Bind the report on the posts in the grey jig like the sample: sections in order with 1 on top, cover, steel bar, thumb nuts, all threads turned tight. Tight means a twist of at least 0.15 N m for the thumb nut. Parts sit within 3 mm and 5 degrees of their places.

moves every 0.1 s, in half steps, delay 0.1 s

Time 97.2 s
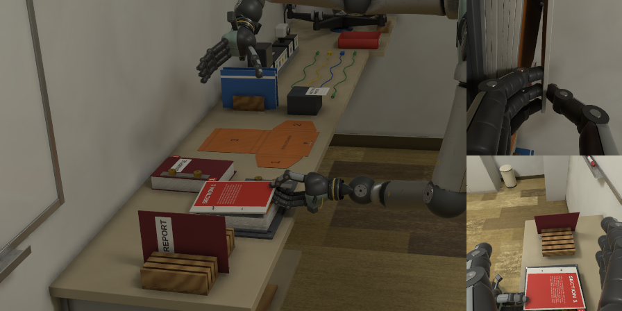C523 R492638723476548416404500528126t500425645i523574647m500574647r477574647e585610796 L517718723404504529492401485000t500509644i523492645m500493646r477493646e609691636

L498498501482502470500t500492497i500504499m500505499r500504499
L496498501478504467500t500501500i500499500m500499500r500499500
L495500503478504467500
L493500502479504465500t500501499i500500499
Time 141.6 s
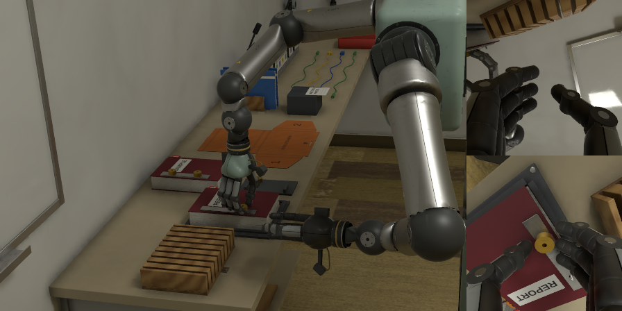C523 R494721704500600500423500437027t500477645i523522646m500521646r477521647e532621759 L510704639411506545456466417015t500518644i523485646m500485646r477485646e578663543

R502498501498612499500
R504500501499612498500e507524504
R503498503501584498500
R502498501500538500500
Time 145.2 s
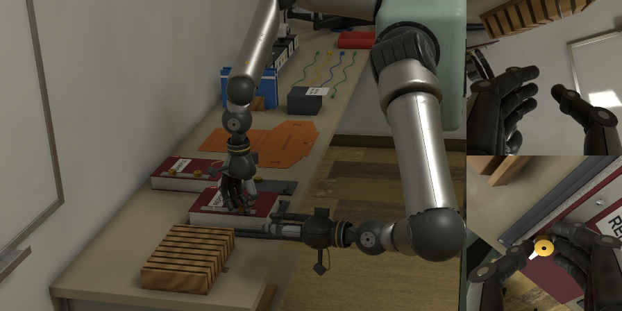C523 R494721704500600500442500581022t500480645i523518646m500519646r477517647e527593743 L510704639411506545456466417015t500518644i523485646m500485646r477485646e578663543

R502500507499620498500t500513495i500495498m500494498r500495498
R501498502501618498500t500519492i500490497m500490497r500490497
R501498502502620499500t500521491i500490497m500489497r500490497
R501498504500620500500t500518492
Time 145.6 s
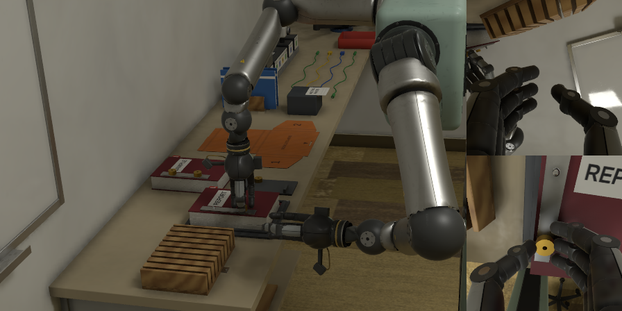C523 R494721704500600499520501598018t500483644i523514645m500518646r477513645e529606753 L510704639411506545456466417015t500518644i523485646m500485646r477485646e578663543

R503498505500618500500t500515494m500488497
R503498505501618498500t500510496i500501501m500490497r500501501
R503498503501620498500t500506498i500504502m500492498r500504502e506528508
R503498503500618500500t500503499i500505502m500493498r500506502e503516505
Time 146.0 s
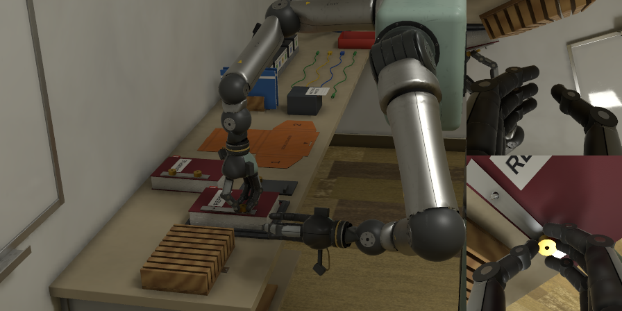C523 R494721704500600500589500546017t500485644i523508643m500520647r477507643e530614757 L510704639411506545456466417015t500518644i523485646m500485646r477485646e578663543

R504498501500614500500t500501500i500505502m500494499r500505502
R504498501500616500500t500501500i500504502m500495499r500504502
R502498501498616499500t500501500i500504501m500496499r500503501
R502500501498618499500t500500499e507528504
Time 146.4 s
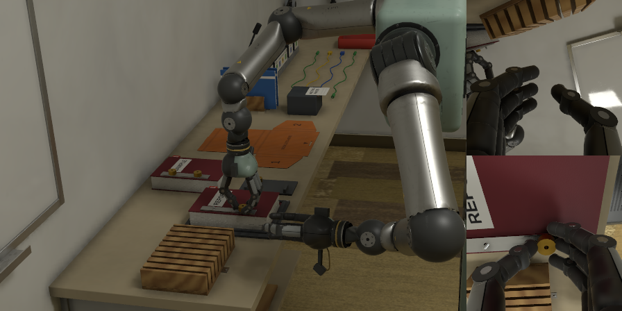C523 R494721704500600500592500461019t500483645i523513646m500520647r477512645e532619759 L510704639411506545456466417015t500518644i523485646m500485646r477485646e578663543

R502500501501620498500r500502500
R501498498501618498500m500497499e499506496
R500498500500618500500m500495498e497494497
R500498500500620500500t500505499i500498500m500494498r500498500e498492499
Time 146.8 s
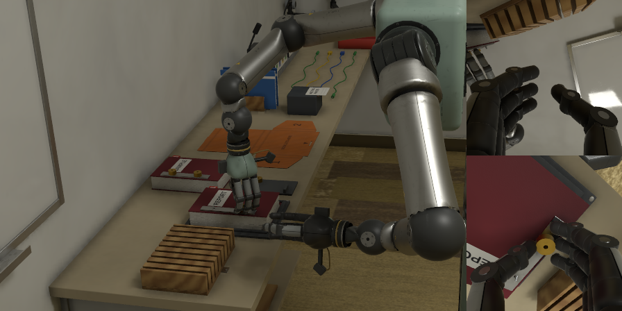C523 R495721704500600500529500404020t500482644i523516646m500520647r477514646e533623759 L510704639411506545456466417015t500518644i523485646m500485646r477485646e578663543

R502500501498620499500t500510497i500496499m500492498r500496499e500502500
R504498501498618499500t500514495i500494498m500492498r500494498e500504500
R504498499499620498500e499500498
R503498497501618498500t500510497i500498500m500493498r500498500e497496495
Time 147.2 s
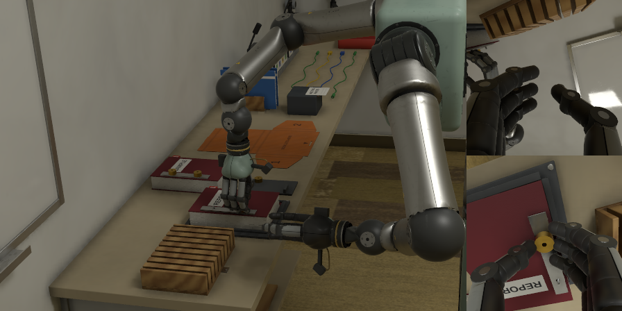C523 R494721704500600500443500418018t500482645i523513645m500518646r477512645e533623760 L510704639411506545456466417015t500518644i523485646m500485646r477485646e578663543

R501498496500618500500t500506498i500501501m500494499r500501501e501504498
R499498496500620500500t500503499m500497499r500501500
R499498498498620499500t500501500i500500499m500501500e506524502
R501498498498590499500t500501499i500500499
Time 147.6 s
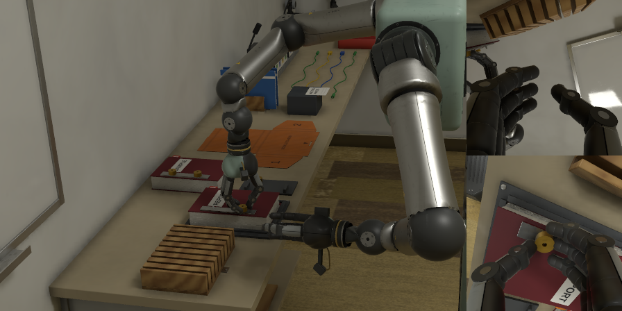C523 R495721704500600500400500492018t500482645i523511645m500518647r477510645e533624760 L510704639411506545456466417015t500518644i523485646m500485646r477485646e578663543

R498498499500542500500t500501499i500501499r500501500
Rt500500499i500502500m500502500r500502500
Rt500500499i500503500m500502500r500503500
Rt500498499i500504500m500504500r500504500
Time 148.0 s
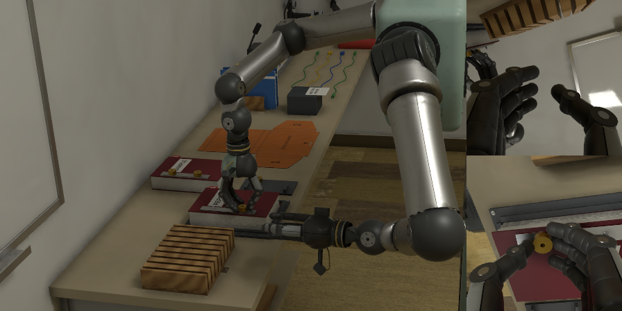C523 R494721704500600500405500533022t500479645i523512644m500519647r477511644e534627760 L510704639411506545456466417015t500518644i523485646m500485646r477485646e578663543

R502498499499498502500m500502500
R502498499499468502500m500501500
R502498501499420502500e493478496
R502500501500390500500e488450492
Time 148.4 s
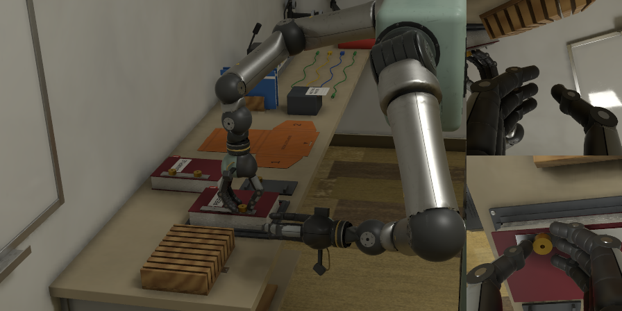C523 R494721704500600500403500524027t500477644i523515644m500522647r477514644e534626760 L510704639411506545456466417015t500518644i523485646m500485646r477485646e578663543

R502498501499380502500i500502501r500503501
R501498502501382502500t500501500e490462491
R504498501499386502500i500503501r500504501
R502498501500386500500t500500501i500503501r500504501
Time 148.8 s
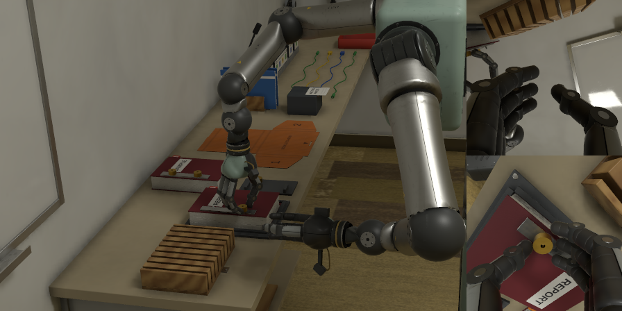C523 R494721704500600500418500442027t500477644i523517645m500522647r477516645e531617758 L510704639411506545456466417015t500518644i523485646m500485646r477485646e578663543

R502498501500384500500i500503501r500504501
R502498501501382502500i500503501
R502498501499382502500
R504498501499382502500e492464485
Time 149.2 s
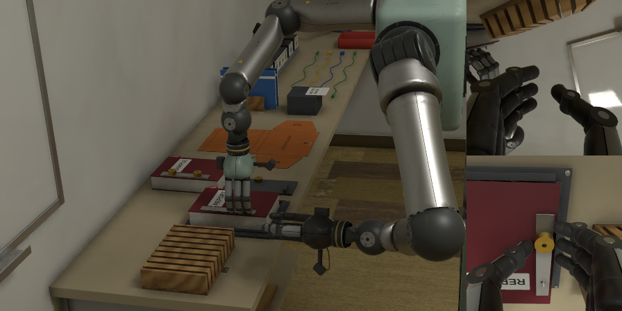C523 R494721704500600500492500400027t500477645i523520646m500522647r477520646e530611756 L510704639411506545456466417015t500518644i523485646m500485646r477485646e578663543

R504498501499382502500
R502498501499380502500
R501500502501382502500
R501498502501382502500e492462469
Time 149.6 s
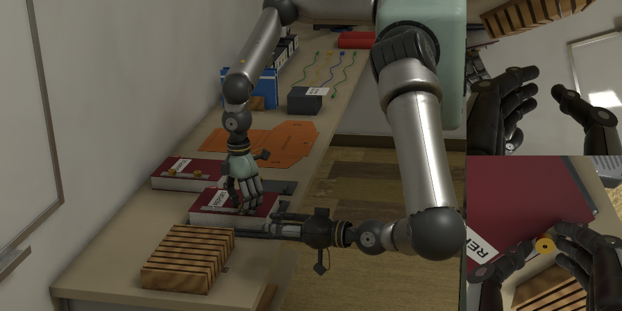C523 R494721704500600500564500423027t500477645i523521646m500522647r477521646e528604752 L510704639411506545456466417015t500518644i523485646m500485646r477485646e578663543

R502498501500380500500
R502498499500380500500
R504500501499382502500
R503500503499382502500
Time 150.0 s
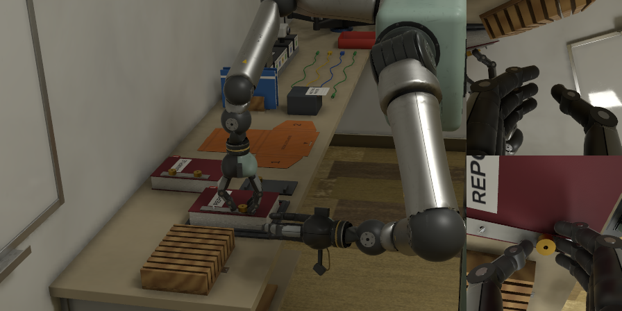C523 R494721704500600500599500512027t500477645i523521646m500522647r477521646e527596746 L510704639411506545456466417015t500518644i523485646m500485646r477485646e578663543

R501498502499384502500e498488485
R502498501499386502500r500501500e500502500
R502498501499386502500e500502500
R504498501501388502500e500500500
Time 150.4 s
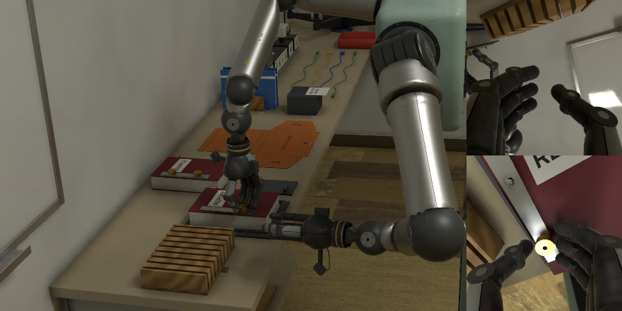C523 R494721704500600500554500584027t500477645i523521646m500522647r477521646e527593743 L510704639411506545456466417015t500518644i523485646m500485646r477485646e578663543

R504498501501388502500e499504502
R504500501499388502500t500503499i500499500m500498500r500498500e499504502
R502500501500388500500t500505499i500496500m500495500r500496500e499498496
R502498501500408500500t500505500e499498496
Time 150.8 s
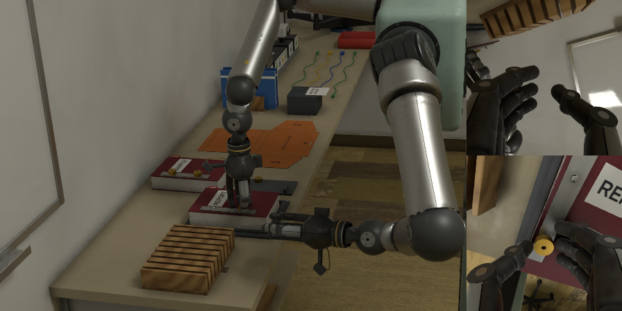C523 R494721704500600500473500596027t500477645i523521646m500522647r477521646e527593743 L510704639411506545456466417015t500518644i523485646m500485646r477485646e578663543

R500498500500492500500t500501500i500499500m500500501r500499500e504540537
R498498499499576502500t500507497i500498499m500495498r500498499e509572563
R500500506500614500500t500518493i500492498m500490497r500491498
R501498504500620500500t500519492i500491497m500489496r500490497
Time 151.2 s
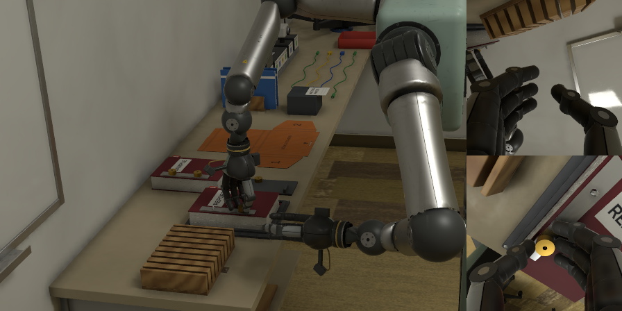C523 R494721704500600500463500593021t500480645i523518646m500519647r477518646e528600749 L510704639411506545456466417015t500518644i523485646m500485646r477485646e578663543

R501498504501620498500t500521491i500491497m500488496r500490497
R503498505501620498500t500518492i500495498r500495498
R503498505500622500500t500514494i500499500m500488497r500499500
R503498505500620500500t500510496i500502501m500490497r500502501
